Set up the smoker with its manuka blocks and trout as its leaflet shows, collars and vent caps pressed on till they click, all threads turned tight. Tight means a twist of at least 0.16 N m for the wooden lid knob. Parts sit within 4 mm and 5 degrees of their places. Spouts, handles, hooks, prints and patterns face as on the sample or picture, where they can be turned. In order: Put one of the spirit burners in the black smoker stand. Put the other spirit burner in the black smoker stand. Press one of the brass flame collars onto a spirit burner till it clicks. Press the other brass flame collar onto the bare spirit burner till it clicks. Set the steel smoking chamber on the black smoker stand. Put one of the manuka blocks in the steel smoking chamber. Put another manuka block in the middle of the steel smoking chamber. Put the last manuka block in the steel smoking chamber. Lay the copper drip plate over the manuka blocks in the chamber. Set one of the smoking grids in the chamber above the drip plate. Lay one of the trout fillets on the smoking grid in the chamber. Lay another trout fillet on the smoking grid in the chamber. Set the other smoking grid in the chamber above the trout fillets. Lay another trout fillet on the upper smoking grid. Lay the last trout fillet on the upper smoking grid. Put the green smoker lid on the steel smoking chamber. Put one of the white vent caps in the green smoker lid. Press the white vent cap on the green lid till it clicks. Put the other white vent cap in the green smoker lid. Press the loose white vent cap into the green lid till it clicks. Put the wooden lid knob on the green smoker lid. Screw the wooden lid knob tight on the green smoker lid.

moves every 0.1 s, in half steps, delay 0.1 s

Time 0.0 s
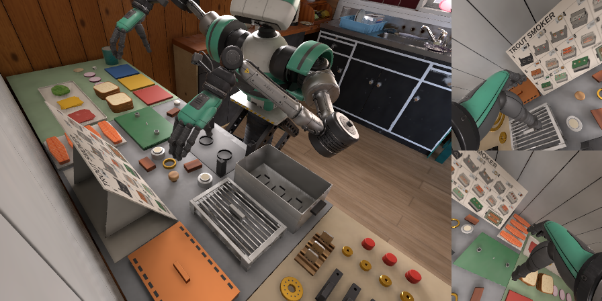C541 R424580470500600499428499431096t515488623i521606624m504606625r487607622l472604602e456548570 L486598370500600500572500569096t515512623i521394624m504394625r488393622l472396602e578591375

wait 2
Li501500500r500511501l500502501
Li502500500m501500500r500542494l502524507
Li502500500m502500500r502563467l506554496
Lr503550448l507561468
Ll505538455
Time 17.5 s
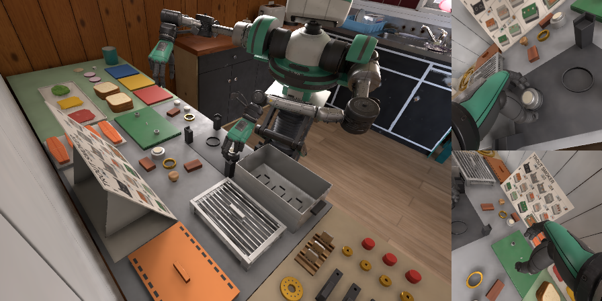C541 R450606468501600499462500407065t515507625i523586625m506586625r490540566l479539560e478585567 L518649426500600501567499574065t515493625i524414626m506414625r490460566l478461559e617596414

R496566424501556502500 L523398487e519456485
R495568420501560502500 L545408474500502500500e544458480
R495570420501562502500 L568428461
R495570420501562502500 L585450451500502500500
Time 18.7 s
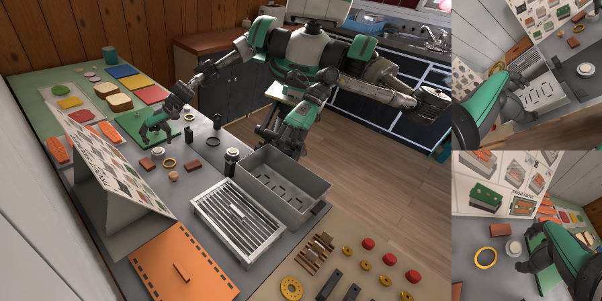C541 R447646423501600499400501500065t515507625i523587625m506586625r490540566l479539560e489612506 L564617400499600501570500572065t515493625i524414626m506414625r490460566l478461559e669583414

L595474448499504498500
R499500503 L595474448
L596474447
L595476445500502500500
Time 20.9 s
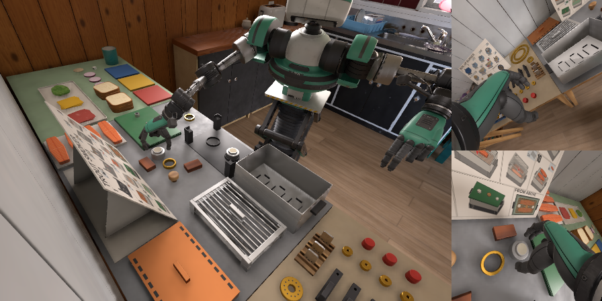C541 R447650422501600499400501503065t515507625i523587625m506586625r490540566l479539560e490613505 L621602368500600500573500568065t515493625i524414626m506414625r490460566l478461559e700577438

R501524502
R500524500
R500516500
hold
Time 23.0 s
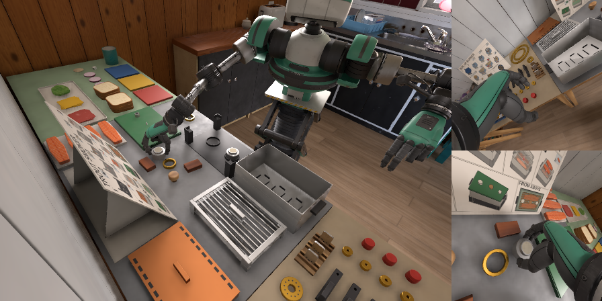C541 R447655422501600499400501504044t516517624i524576625m506576625r490540563l479539556e491614505 L621602368500600500573500568065t515493625i524414626m506414625r490460566l478461559e700577438

R500452500m500486496r500500497l500500498
R504426502r500500497l500500498
R510408506e483468498
R532412516r500501497l500501498
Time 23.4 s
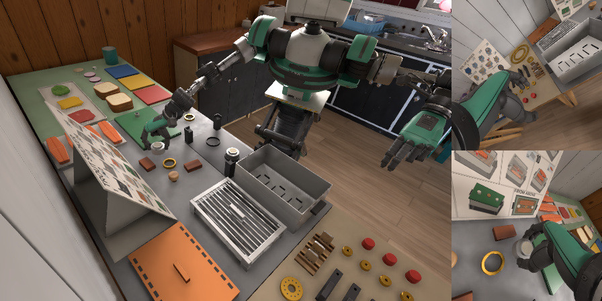C541 R447644422501600499400501504044t515516624i524575625m506575625r490540559l479540554e489610505 L621602368500600500573500568065t515493625i524414626m506414625r490460566l478461559e700577438

R554430526
R576462537
R588488542502500499500t503527493r499501499l500501499
R594502543e478492538
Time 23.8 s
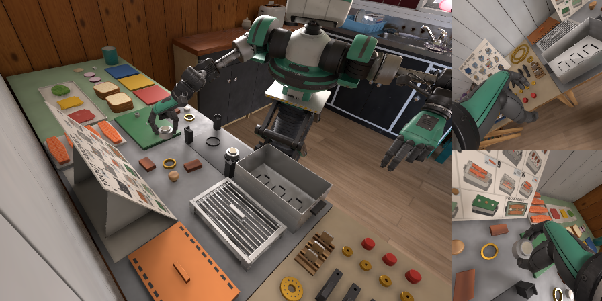C541 R462632429500600499400500504044t515516624i524575625m506575625r490541557l478541552e487612509 L621602368500600500573500568065t515493625i524414626m506414625r490460566l478461559e700577438

R596508542e453444543
R594512547502500499500t502527494r500501499l500501499e451420540
R593514550e465424527
R594512547e477432513
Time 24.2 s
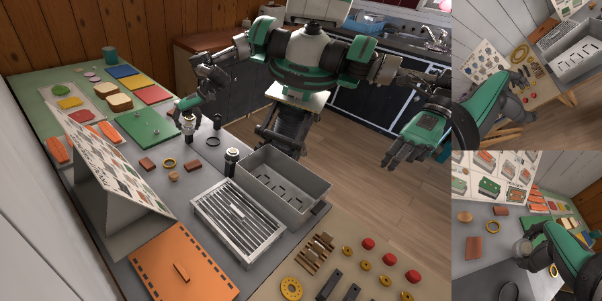C541 R479633437499600499400499503044t516516624i524575625m506575625r490542556l478542551e479599517 L621602368500600500573500568065t515493625i524414626m506414625r490460566l478461559e700577438

R590518545e487442501
R576540537e494458494
R557560527e498472489
R532564516e501486490
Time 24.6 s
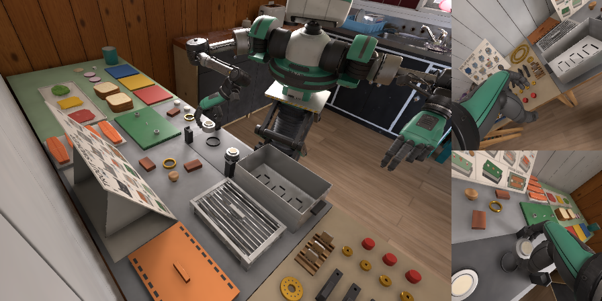C541 R497639445500600499400500503044t516516624i524575625m506575625r490542556l478542551e477590516 L621602368500600500573500568065t515493625i524414626m506414625r490460566l478461559e700577438

R511550507e501498495
R501528502
R500510500502500499500
hold
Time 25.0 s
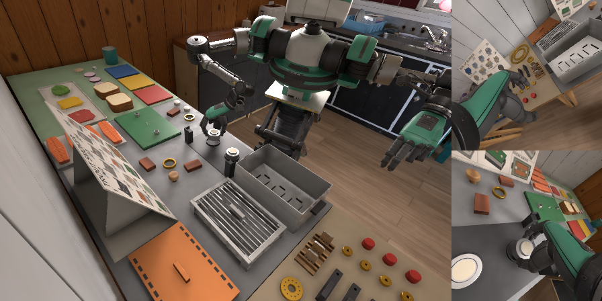C541 R499648446501600499400501503044t516516624i524575625m506575625r490542556l478542551e477590516 L621602368500600500573500568065t515493625i524414626m506414625r490460566l478461559e700577438

hold
hold
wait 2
R498506501499500498500
R497514499
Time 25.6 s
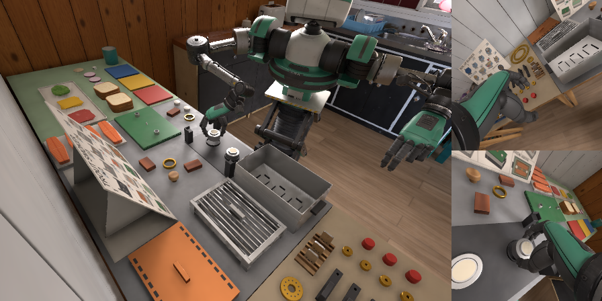C541 R499648446501600500400501503044t516516624i524575625m506575625r490542556l478542551e477590516 L621602368500600500573500568065t515493625i524414626m506414625r490460566l478461559e700577438

R497520499497500499500
R500520500
R500518500
R500516500
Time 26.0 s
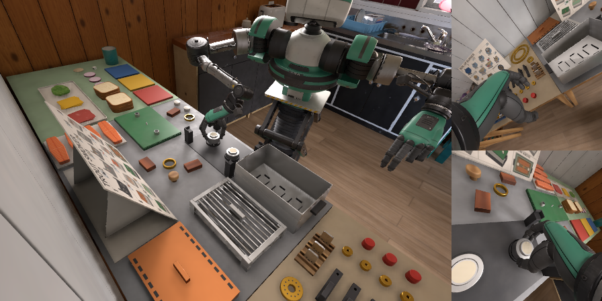C541 R499652446501600499400501503044t516516624i524575625m506575625r490542556l478542551e477592516 L621602368500600500573500568065t515493625i524414626m506414625r490460566l478461559e700577438

R500510500
Rt503527494i497486497r500501500
hold
hold
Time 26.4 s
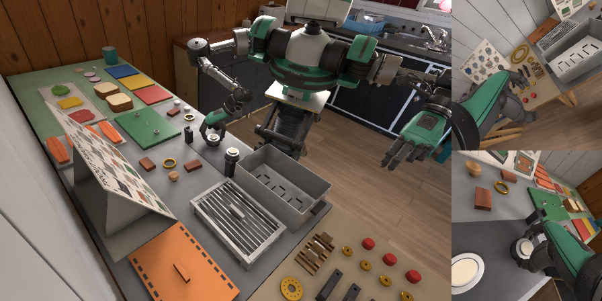C541 R499654446501600498400501503044t516516624i523575625m506575625r490543556l478542551e477592516 L621602368500600500573500568065t515493625i524414626m506414625r490460566l478461559e700577438

hold
Rt501514498i499493499m500493499
Rt499500500i501500500m500499500
Rt500499500i500501500m500501500
Rt500499500i500502500m500502500
Rt500499500i499502500m500502500
Rt500498500i500502500m500503500
Rt500492500i500508500m500509500r500498503l501498502
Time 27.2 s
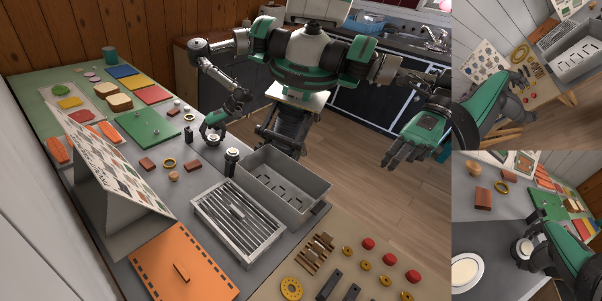C541 R499654446501600499400501503050t516513624i523578625m506577625r490543556l478542551e477592516 L621602368500600500573500568065t515493625i524414626m506414625r490460566l478461559e700577438

Rt500493500i500508500m500511500r500497504l500499502
Rt500496500m500507500r500498507l500499504
Ri500502500m500502500l500499503
R500486500m500499500r500499503l501498505
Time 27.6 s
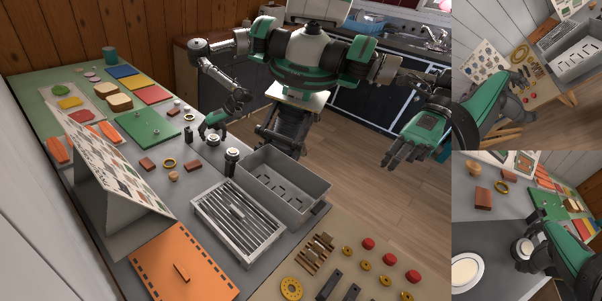C541 R499654446501600499400501503065t515507624i523586625m506587625r490540562l478541554e477592516 L621602368500600500573500568065t515493625i524414626m506414625r490460566l478461559e700577438

R500464500r500500502l501499504
R492440493500494500500r500500502l501499503
R478424482500482500500l500500502e491460512
R460436466500464500500r500500501l500500501
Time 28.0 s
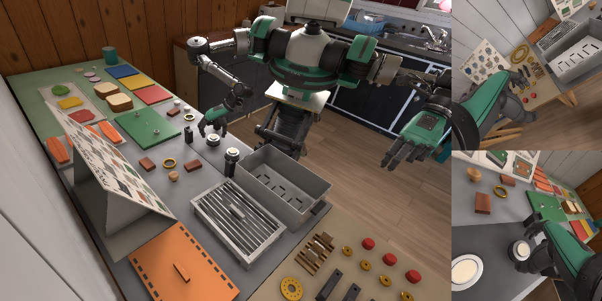C541 R498645445501600498400501500065t516507624i523586625m506587625r490540565l479539559e476587517 L621602368500600500573500568065t515493625i524414626m506414625r490460566l478461559e700577438

R440472447500446500500r500500501
R425506434500434500500
R421524430498430501500
R421530430497430502500e496502521
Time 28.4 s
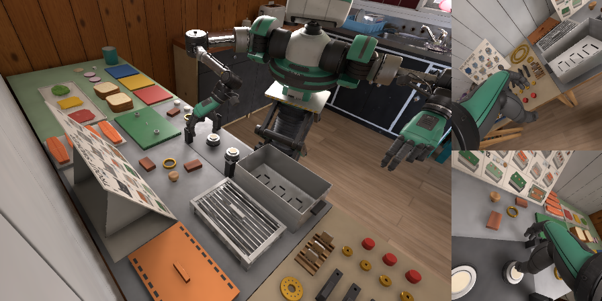C541 R485641434502600500408502461064t516507624i523586625m506587625r490540566l479539559e475585523 L621602368500600500573500568065t515493625i524414626m506414625r490460566l478461559e700577438

R423532429498430501500e499504510
R423532431498430501500e501506495
R423532431497432502500e505510481
R431528440497440502500
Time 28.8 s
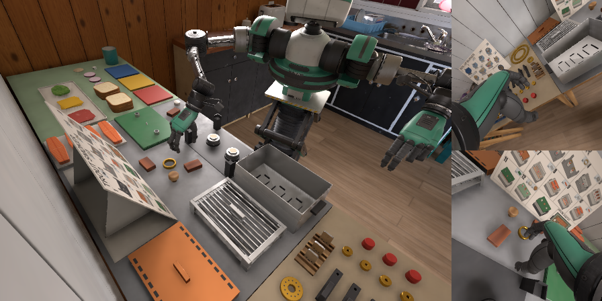C541 R469647419502600501438501422064t516507624i523586625m506587625r490540566l479539559e475586522 L621602368500600500573500568065t515493625i524414626m506414625r490460566l478461559e700577438

R448520454497454502500
R468514472496472500500
R486506487
R496502498498498501500
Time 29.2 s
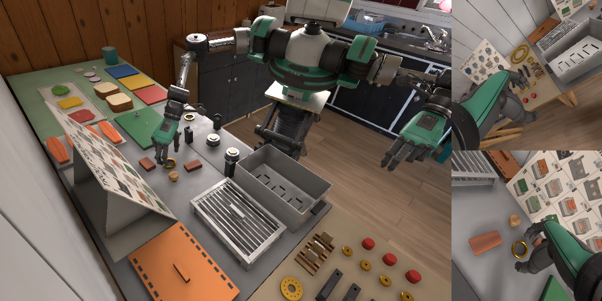C541 R459651411501600499463500407064t516507624i523586625m506587625r490540566l479539559e476588517 L621602367500600500573500568065t515493625i524414626m506414625r490460566l478461559e700577438

hold
R500502500500500500500
hold
R500500500
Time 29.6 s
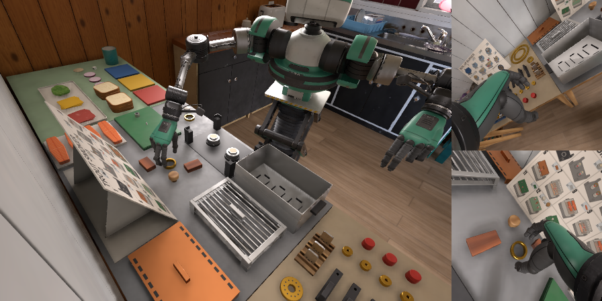C541 R459651410501600499463499407064t516507624i523586625m506587625r490540566l479539559e477588517 L621602368500600500573500568065t515493625i524414626m506414625r490460566l478461559e700577438

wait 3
R500512500
R500524500
R501528502
R501524502
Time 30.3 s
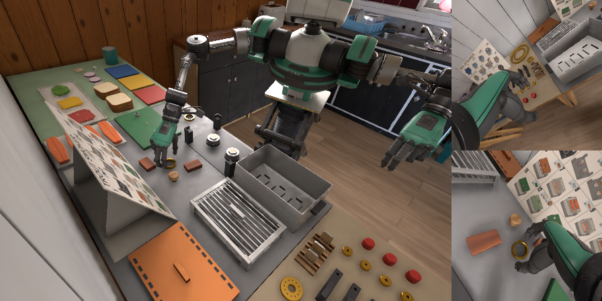C541 R459654410501600499463499407064t516507624i523586625m506587625r490540566l479539559e477590516 L621602368500600500573500568065t515493625i524414626m506414625r490460566l478461559e700577438

R501516502
hold
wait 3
Rt499505500i500495500m500495500
hold
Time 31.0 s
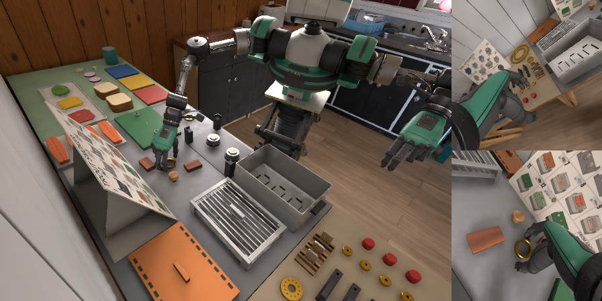C541 R459657411501600499463499407064t516507624i523586625m506586625r490540566l479539559e477591516 L621602368500600500573500568065t515493625i524414626m506414625r490460566l478461559e700577438

Rt500505500i500495500m500495500
Rt500504500i500495500m500495500
Rt500504500i500495500m500495500
Rt500504500i500495500m500495500
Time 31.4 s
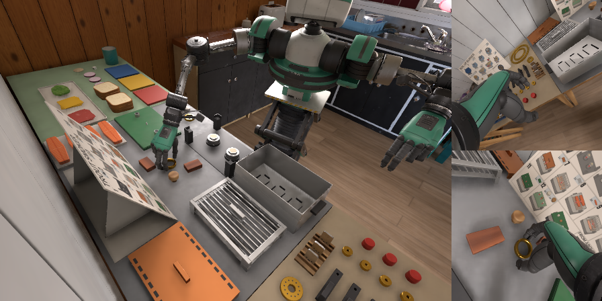C541 R459657411501600499463499407051t515513624i523579625m506579625r490540566l479539559e477591516 L621602368500600500573500568065t515493625i524414626m506414625r490460566l478461559e700577438

Rt500504500i500495500m500495500
Rt500504500i500495500m500495500
Rt500501500i500499500m500499500
Rt501510499i500497500m500497499r500500499l500500499
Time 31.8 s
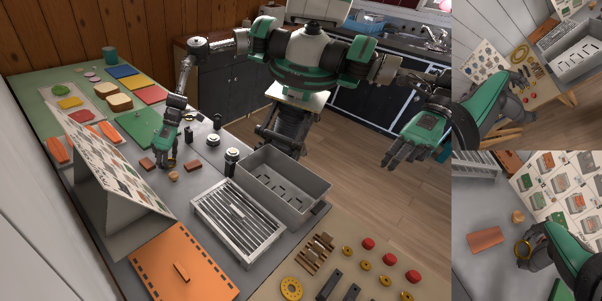C541 R459657411501600499463499407045t515515625i524575626m506575626r490540566l479539559e477591516 L621602368500600500573500568065t515493625i524414626m506414625r490460566l478461559e700577438

Rt501519497i499493499m500493498r500500497l501500497
Rt502524495i499489498m500489497
R503486501r500500497l501501497
R505464501t502524495i499486497m500486496r500500497l501500498
R526454506r500500497l500500498
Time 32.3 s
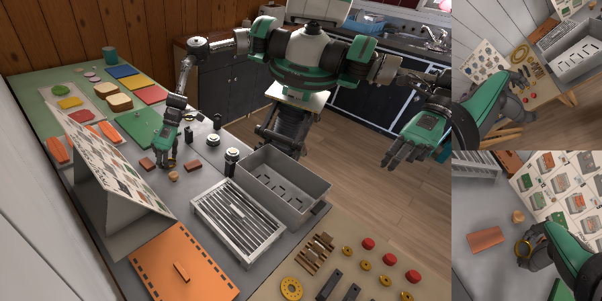C541 R460655411501600499463499407042t515518624i524575626m506575625r490540562l479540556e477590517 L621602368500600500573500568065t515493625i524414626m506414625r490460566l478461559e700577438

R563462517r500500497l500500498e491476521
R592474523
R600482526i498488497m499487496r500501497l500501498
R603490526
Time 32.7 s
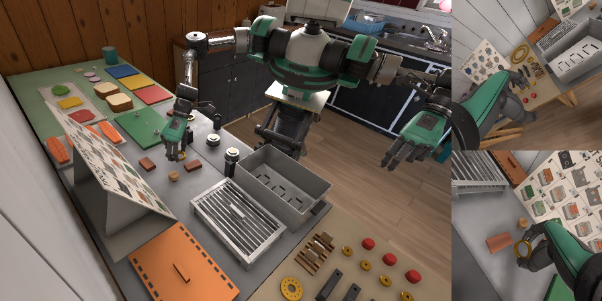C541 R473648414500600498463499407042t515517625i524574625m507574625r490540559l479540554e475586522 L621602368500600500573500568065t515493625i524414626m506414625r490460566l478461559e700577438

R604490525
R604490525r500501499l500501499
R604490525e501494490
R603490526
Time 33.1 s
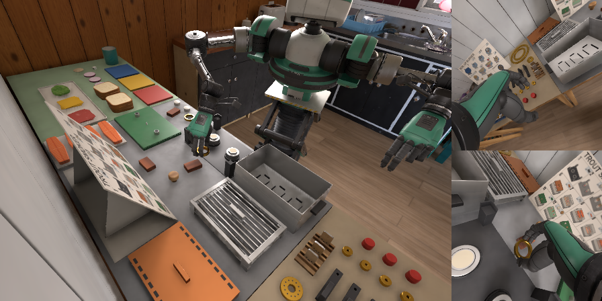C541 R495646419501600498463499407042t515517625i524574625m506574625r490541557l478541552e475586522 L621602368500600500573500568065t515493625i524414626m506414625r490460566l478461559e700577438

R603490526i499488498r499501499l500501499
R591490522
R567492517
R541496511
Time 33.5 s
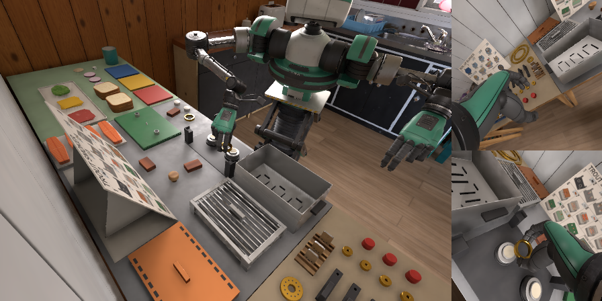C541 R515644424501600498463499407042t515517625i524574625m506574625r490542556l478542551e476586518 L621602368500600500573500568065t515493625i524414626m506414625r490460566l478461559e700577438

R517498506
hold
R500500500
hold
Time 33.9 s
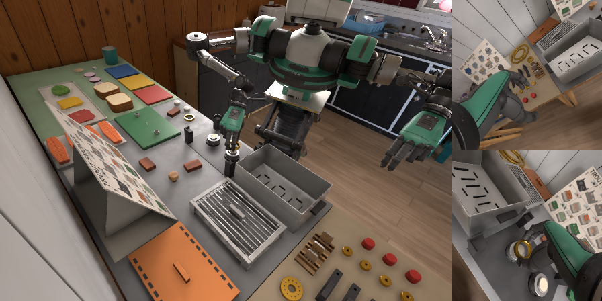C541 R519643425501600499463499407042t515517625i524574625m506574625r490542556l478542551e476586517 L621602368500600500573500568065t515493625i524414626m506414625r490460566l478461559e700577438

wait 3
R501506497
R501512497501500502500
R501518497
R500518500
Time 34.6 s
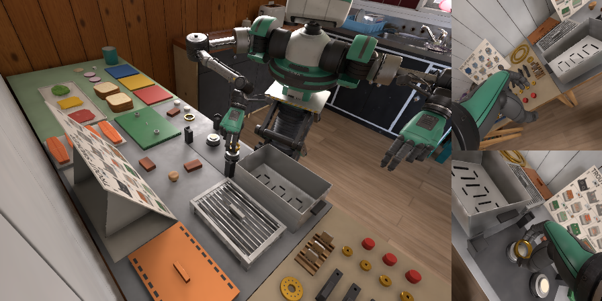C541 R519645425500600499463500407042t515517625i524574625m506574625r490542556l478542551e477587516 L621602368500600500573500568065t515493625i524414626m506414625r490460566l478461559e700577438

R500518500
R500516500
R500510500
R500504500
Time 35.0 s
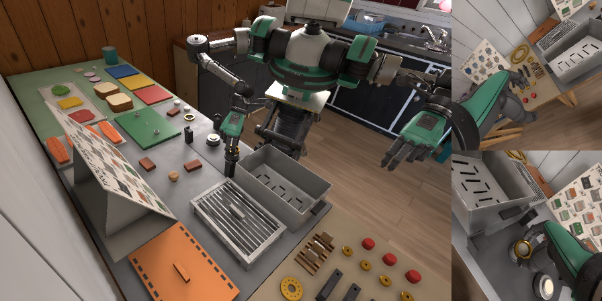C541 R519649425500600499463500407042t515517625i524574625m506574625r490542556l478542551e477589516 L621602368500600500573500568065t515493625i524414626m506414625r490460566l478461559e700577438

hold
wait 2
Rt503536489i498482496m500482494r500501500
R501504502t504544484i497477494m500478492
Rt504545482i497477493
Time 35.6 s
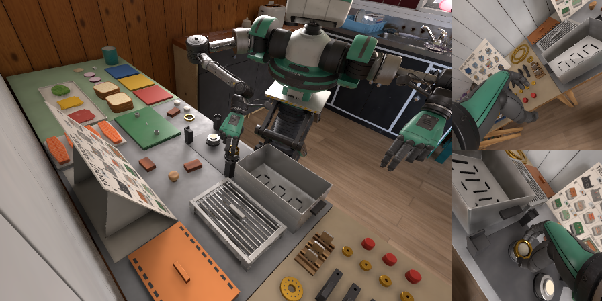C541 R519649425500600499463499407041t515518624i524573625m507574625r490543556l478542551e477589516 L621602368500600500573500568065t515493625i524414626m506414625r490460566l478461559e700577438

R500508500t504546482i497476493m499476491
R500514500
R499520503e500500500
R499528503
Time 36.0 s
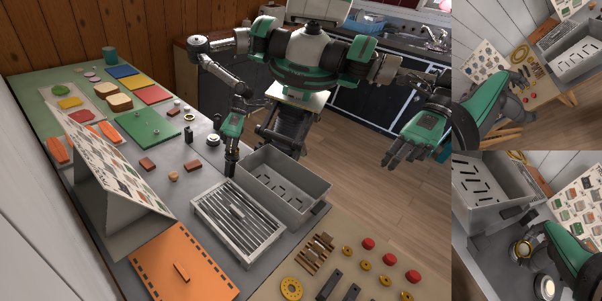C541 R519650425500600499463499407041t514518624i524573625m507574625r490543556l478542551e477589516 L621602368500600500573500568065t515493625i524414626m506414625r490460566l478461559e700577438

R498532501
R499530503
hold
R499528503
hold
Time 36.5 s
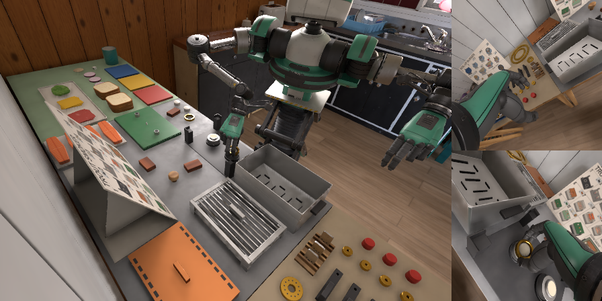C541 R519650424500600498463498407040t514517624i524572625m507573624r490543556l478542551e477589516 L621602368500600500573500568065t515493625i524414626m506414625r490460566l478461559e700577438

hold
R500518504
R500508504
R499498503
R499490503
R500490504
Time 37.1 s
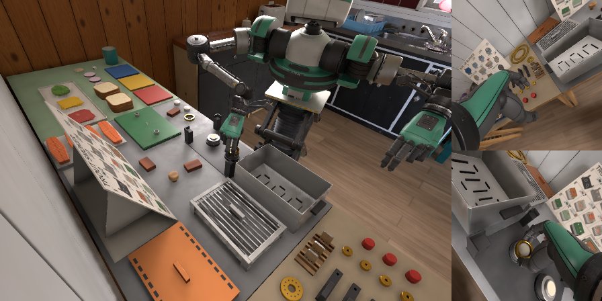C541 R519650424500600499463499407040t514517625i524572625m507573625r490543556l478542551e477589516 L621602367500600500573500568065t515493625i524414626m506414625r490460566l478461559e700577438

hold
hold
hold
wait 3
R501504502
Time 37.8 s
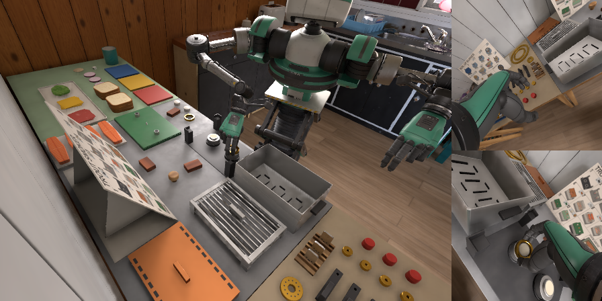C541 R519649424500600499463499407040t514518624i524572625m507574625r490543556l478542551e477588516 L621602367500600500573500568065t515493625i524414626m506414625r490460566l478461559e700577438

R501508502
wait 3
Rt502525494i499488497m499488496
Rt500501500i500499500m500499500
Rt500499500i500501500m500501500
